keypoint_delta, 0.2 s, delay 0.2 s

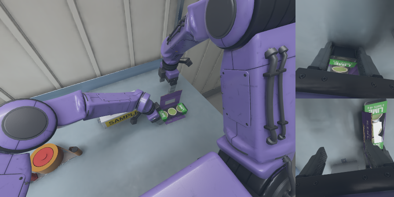R 96 471 466, 0 100 2, 38 2 -93, 86. L 54 585 347, 41 90 17, -38 0 93, 57. Base. Camera 606, 0 78 63, 100 0 0

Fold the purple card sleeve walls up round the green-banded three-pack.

R524525446496501504502499489 L499501503505500485492500516 B500500500
